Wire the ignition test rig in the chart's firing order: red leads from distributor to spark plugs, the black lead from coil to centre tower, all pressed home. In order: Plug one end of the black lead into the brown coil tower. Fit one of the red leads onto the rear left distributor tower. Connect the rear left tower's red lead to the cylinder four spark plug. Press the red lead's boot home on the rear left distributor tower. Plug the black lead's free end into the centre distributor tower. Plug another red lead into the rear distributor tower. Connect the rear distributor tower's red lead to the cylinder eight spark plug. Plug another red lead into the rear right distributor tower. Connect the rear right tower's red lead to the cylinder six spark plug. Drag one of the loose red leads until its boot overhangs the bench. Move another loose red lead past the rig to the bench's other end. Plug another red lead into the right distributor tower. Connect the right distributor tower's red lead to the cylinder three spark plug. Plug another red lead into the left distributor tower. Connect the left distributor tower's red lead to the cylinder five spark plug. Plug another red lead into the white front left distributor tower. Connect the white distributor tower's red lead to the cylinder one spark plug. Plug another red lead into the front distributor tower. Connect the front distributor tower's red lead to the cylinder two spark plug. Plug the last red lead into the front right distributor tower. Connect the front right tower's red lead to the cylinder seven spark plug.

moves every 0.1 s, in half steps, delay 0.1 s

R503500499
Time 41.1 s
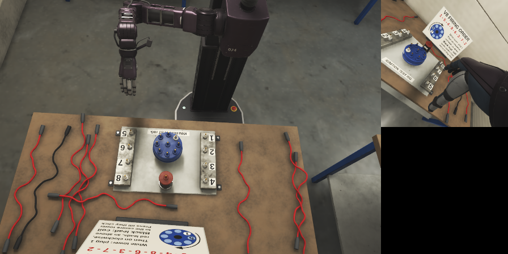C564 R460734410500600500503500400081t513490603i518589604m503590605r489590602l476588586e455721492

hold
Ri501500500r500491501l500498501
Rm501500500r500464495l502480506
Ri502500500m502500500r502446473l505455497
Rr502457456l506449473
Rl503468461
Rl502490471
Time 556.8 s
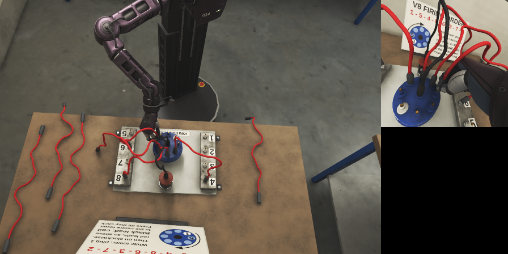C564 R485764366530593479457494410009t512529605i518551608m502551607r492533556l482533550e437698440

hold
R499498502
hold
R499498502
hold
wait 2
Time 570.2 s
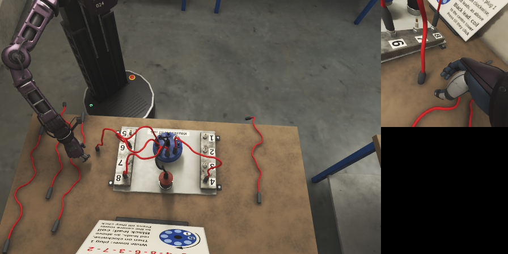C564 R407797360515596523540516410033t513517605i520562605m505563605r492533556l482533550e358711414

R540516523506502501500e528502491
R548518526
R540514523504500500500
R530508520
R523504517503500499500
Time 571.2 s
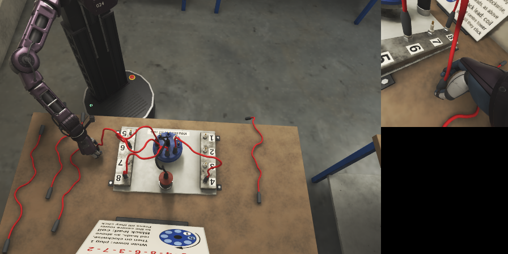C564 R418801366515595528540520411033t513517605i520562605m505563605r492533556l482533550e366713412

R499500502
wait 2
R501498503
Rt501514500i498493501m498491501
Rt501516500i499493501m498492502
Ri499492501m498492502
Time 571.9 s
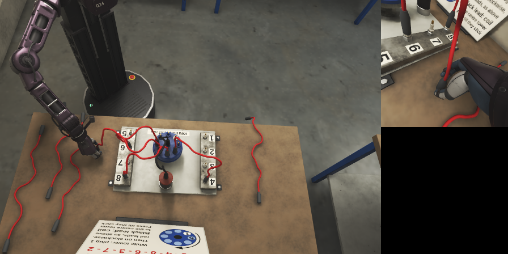C564 R418802366515595528540520410024t513523605i519559606m504558606r492533556l482533550e366713412

Ri499492500m500489499
Rt500506499i499492500m500488498
Rt500510497i499492499m500487495
Rt500515495i500491499m501485494
Rt499516494i499489497m502485492
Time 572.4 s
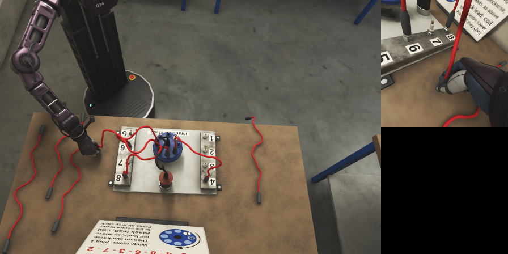C564 R418802366515595528540520410011t514528606i518551607m502551608r492533556l482533550e366713412

Rt498518493
Rt497522492i499491497
hold
hold
hold
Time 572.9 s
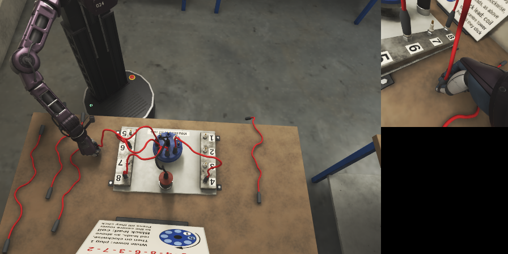C564 R418802366515595528540520410010t514526606i518548607m505549607r492533556l482533550e366713412

R501474503
R502446505498500499500
R503422508496500498500
R507414519494500495500
R522414539493500492500
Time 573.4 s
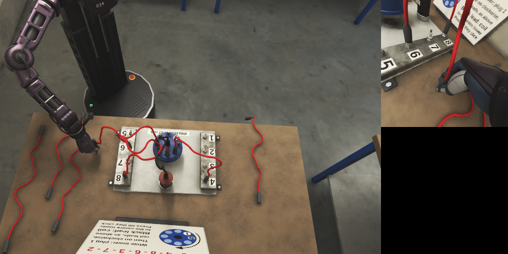C564 R418791366516595526540518410010t513526606i518548606m505550607r492533556l482533550e359705413

R537426559491498491500
R549442575489498491500
R556458585487500490500
R561468589488500488500
R561472589488500488500e503504499
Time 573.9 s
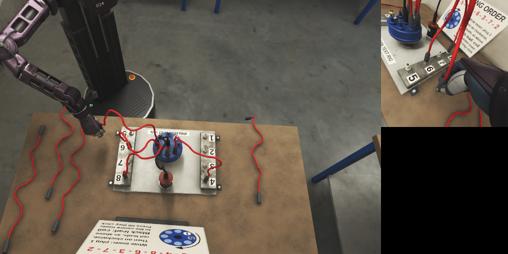C564 R427777380522596518541507409010t513526606i518548606m505550607r492533556l482533550e351702415

R560476591487498490500
R562478592487498490500
R560480591489500491500
R559482584491500491500
R539488555
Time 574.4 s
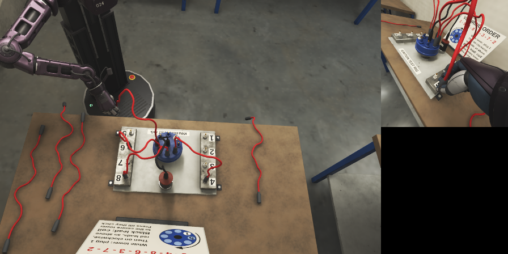C564 R443770404532595507541492409010t513526606i518548606m505550607r492533556l482533550e358707413

hold
hold
R499500502
hold
hold
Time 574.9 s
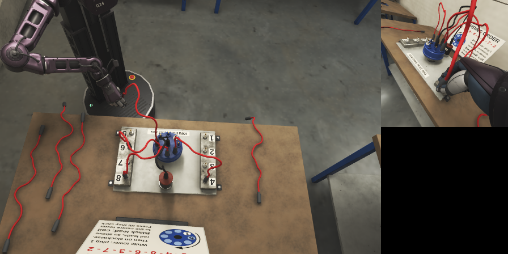C564 R447769408533594505542491410010t513526606i518548606m505550607r492533556l482533550e360708412

hold
hold
B500501499
B501505497
B503509494
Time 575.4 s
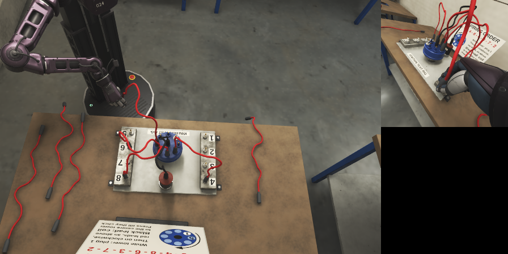C564 R447769408533594506542491410010t513526606i518548606m505550607r492533556l482533550e360708413

B505513491
B506517488
B507522485
B508526482
B510530479
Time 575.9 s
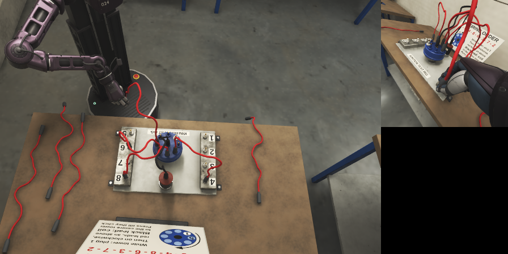C564 R450769410533594504538491408010t513526606i518548606m505550607r492533556l482533550e363708418

B511533477
B512537474
B514541471
B515544469
B516548467
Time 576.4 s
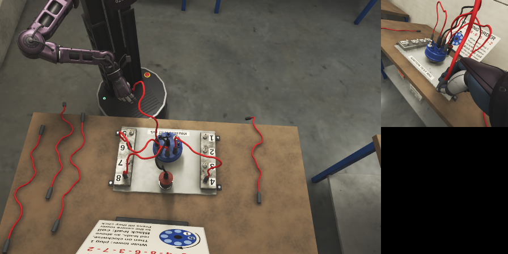C564 R458769415534594501529491405010t513526606i518548607m505550607r492533556l482533550e374708433

B517550465
B519554462
B520557460
B521559459
B522561457
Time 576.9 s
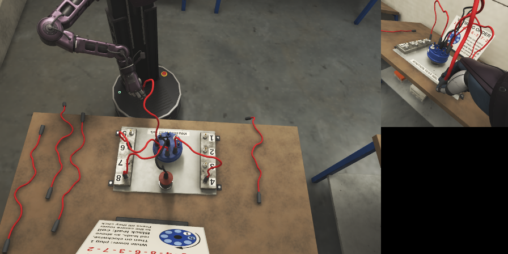C564 R469769421533594496515491402010t513526606i518548607m505550607r492533556l482533550e389708450

B523563455
R500500500 B523566453
B524567453
B525569451
B525570451
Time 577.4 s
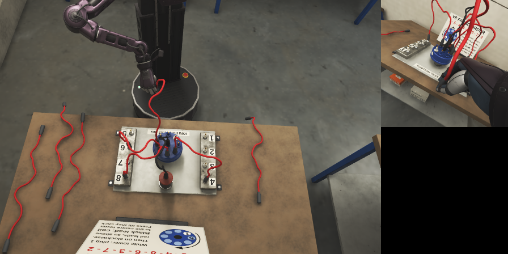C564 R483769424532594491500491400010t513526606i518548607m505550607r492533556l482533550e406708464

B525571450
B526572449
B526572449
B527573448
B527573449
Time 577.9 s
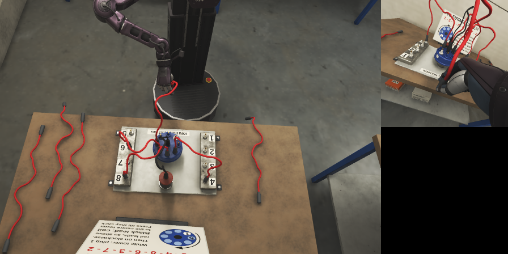C564 R502769426530594485480491403010t513526606i518548607m505550607r492533556l482533550e437708482

B526573449
B526572449
B526571449
B526571449
B524569452
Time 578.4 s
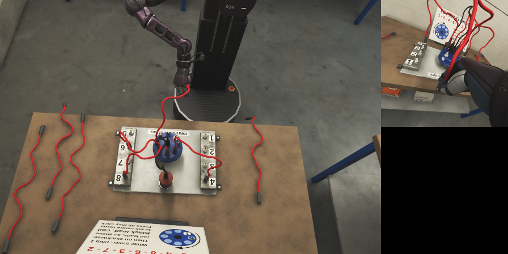C564 R517769425527594480463491407010t513526606i518548607m505550607r492533556l482533550e461708490

B524568452
B524566453
B523564455
B522564456
B521560458
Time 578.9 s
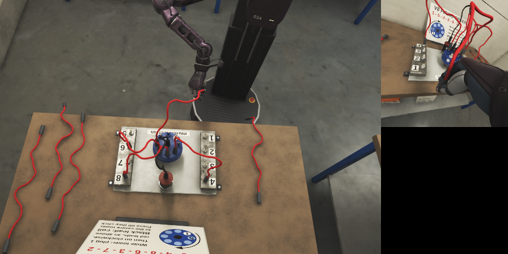C564 R533769420523594475448491415010t513526606i518548607m505550607r492533556l482533550e489708495

B521558459
B519554462
B518552463
B517549466
B516546468
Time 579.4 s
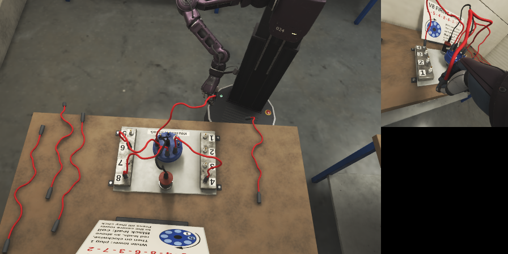C564 R546769414519594473436491424010t513526606i518548607m505550607r492533556l482533550e513708495

B514543470
B513539472
B512535475
B511531478
B509528481
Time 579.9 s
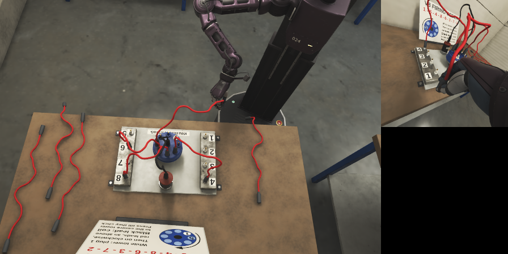C564 R554769409516594471428491431010t513526606i518548607m505550607r492533556l482533550e530708493

B507524484
B506519487
B505515489
B504511492
B502506495
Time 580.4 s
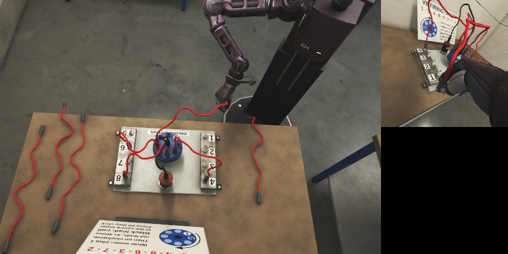C564 R559769406514594470424491436010t513526606i518548607m505550607r492533556l482533550e539708491

hold
hold
hold
hold
hold
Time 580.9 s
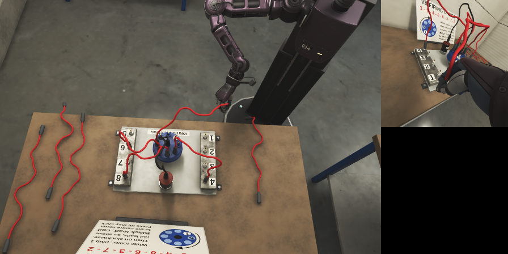C564 R559769406514594470423491436010t513526606i518548607m505550607r492533556l482533550e540708490

hold
hold
R503500493
R508502458499500493500
R516504417499500487500
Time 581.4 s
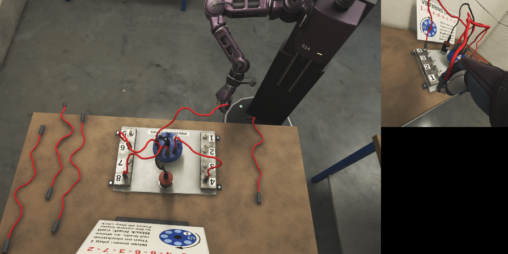C564 R559769405514594470423491436010t513526606i518548607m505550607r492533556l482533550e540708490

R519504390499500482500
R518506387497500481500
R517512389496502479500e517510404
R517524396496502479500
R515548408498502479500
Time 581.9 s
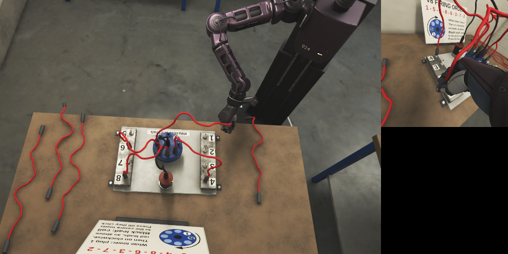C564 R564772376531590468423505437010t513526606i518548607m505550607r492533556l482533550e544712464

R511572426497500481500
R506592457498500484500
R504600482499502488500
R503596497500502496500e530552483
R504578502e526542486
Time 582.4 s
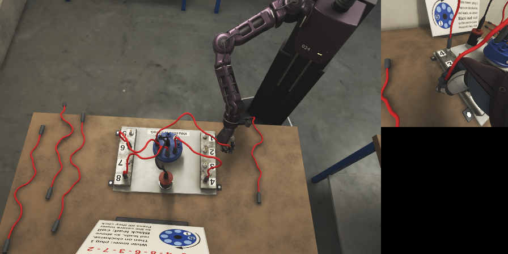C564 R566791365542585468423514437010t513526606i518548607m505550607r492533556l482533550e550722454

R501550503
R501526503
R502508501
R502504501
hold
